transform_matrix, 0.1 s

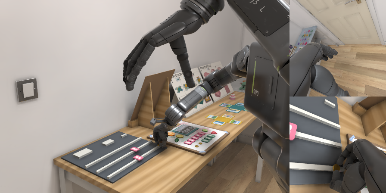R 342 -429 15, 0 0 -100, 42 -91 -1, 5, tips 17 31 106, 18 60 108, 6 43 74, -10 40 66, -21 39 59. L 418 284 495, 0 0 -100, -100 0 0, 96, tips 15 12 123, 21 -106 124, 4 -106 125, -13 -107 122, -28 -104 102. Base. Camera 473 798 609, -4 -96 -27, -100 4 0
right matrix: 0.907 0.420 -0.004 0.342 0.420 -0.907 0.005 -0.429 -0.001 -0.006 -1.000 0.015; gripper: 0.005; thumb: 0.017 0.031 0.106; index: 0.018 0.060 0.108; middle: 0.006 0.043 0.074; ring: -0.010 0.040 0.066; little: -0.021 0.039 0.059
left matrix: 0.000 -1.000 0.000 0.418 -1.000 0.000 0.000 0.284 0.000 0.000 -1.000 0.495; gripper: 0.096; thumb: 0.015 0.012 0.123; index: 0.021 -0.106 0.124; middle: 0.004 -0.106 0.125; ring: -0.013 -0.107 0.122; little: -0.028 -0.104 0.102
base: 0.000 0.000 0.000

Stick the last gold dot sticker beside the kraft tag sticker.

right matrix: 0.907 0.421 -0.005 0.342 0.421 -0.907 0.006 -0.428 -0.002 -0.008 -1.000 0.015; gripper: 0.003; thumb: 0.017 0.034 0.106; index: 0.019 0.057 0.107; ring: -0.010 0.040 0.065
left matrix: 0.000 -1.000 0.001 0.418 -1.000 0.000 -0.001 0.284 0.001 -0.001 -1.000 0.495
